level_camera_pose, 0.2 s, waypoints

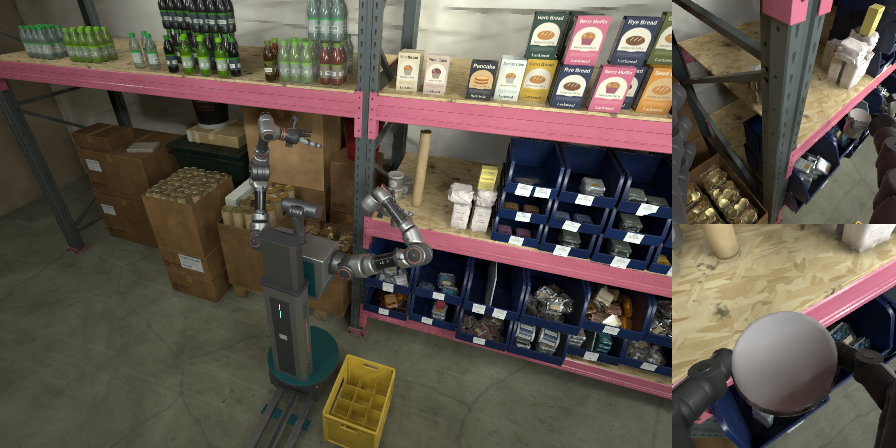R 308 1022 1644, 64 55 53, 64 0 -77, 65, tips 0 -43 145, 23 87 141, 0 39 147, -23 87 141. L -116 681 1763, 87 34 37, 39 0 -92, 126, tips 0 76 145, 23 -74 147, 0 -74 147, -23 -74 147. Base. Camera 2171, 0 55 83, 100 0 0
R577755661564555553564500423065t500500500i500500500m500500500r500500500 L471670691587534537539500408126t500500500i500500500m500500500r500500500 B500500500

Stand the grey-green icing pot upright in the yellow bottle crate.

R577755661564555553564500423050t500512499m500483498 L471670690587534537539500408126 B501500447
